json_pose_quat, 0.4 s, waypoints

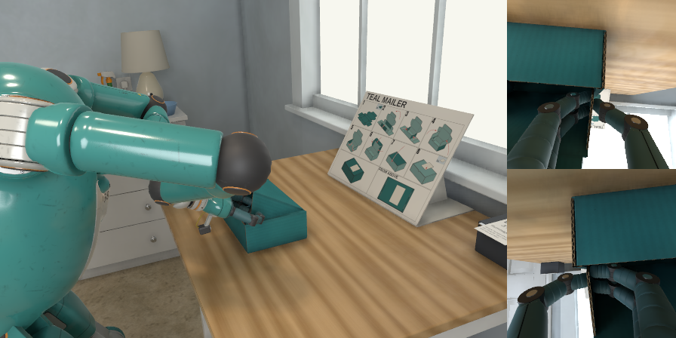R 478 -105 86, 88 -2 -47, 4 100 3, 0, tips 0 -10 129, 12 5 129, -12 7 131. L 465 110 95, 88 -2 -48, 0 100 -3, 0, tips 0 8 145, 12 -7 146, -12 -8 146. Base. Camera 179 -933 524, 31 89 -34, 93 -35 -7
{"right": {"position": [0.478, -0.105, 0.086], "rotation": [0.513, 0.023, 0.858, 0.004], "gripper": 0.000, "thumb": [0.000, -0.010, 0.129], "index": [0.012, 0.005, 0.129], "middle": [-0.012, 0.007, 0.131]}, "left": {"position": [0.465, 0.110, 0.095], "rotation": [0.510, -0.007, 0.860, -0.015], "gripper": 0.000, "thumb": [0.000, 0.008, 0.145], "index": [0.012, -0.007, 0.146], "middle": [-0.012, -0.008, 0.146]}, "base": [0.000, 0.000, 0.000]}

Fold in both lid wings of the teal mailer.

{"right": {"position": [0.481, -0.108, 0.088], "rotation": [0.505, 0.013, 0.863, 0.003], "gripper": 0.007, "thumb": [0.000, -0.015, 0.128], "index": [0.012, 0.010, 0.129], "middle": [-0.012, 0.012, 0.130]}, "left": {"position": [0.464, 0.108, 0.098], "rotation": [0.499, -0.006, 0.867, -0.006], "gripper": 0.006, "thumb": [0.000, 0.011, 0.146], "index": [0.012, -0.011, 0.146], "middle": [-0.012, -0.013, 0.146]}}
